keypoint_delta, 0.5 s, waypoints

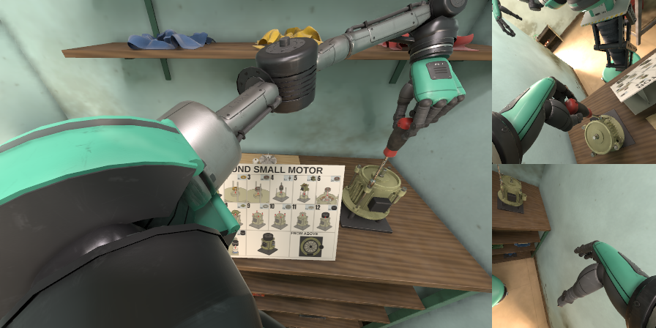R 420 105 -261, 0 100 0, 76 0 66, 96, tips 15 -12 123, 21 106 124, 4 106 125, -13 107 122, -28 104 102. L 355 195 361, 9 99 8, 10 -9 99, 14, tips 15 -26 124, 16 -66 125, 7 -45 63, -10 -43 56, -22 -42 51. Base. Head 57 39. Camera 586, 0 63 78, 100 1 0

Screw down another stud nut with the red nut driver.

R499500501 L499493503485504477512498510t504463484i506537482m500500500r500500500l500500500 B500500500 E500500
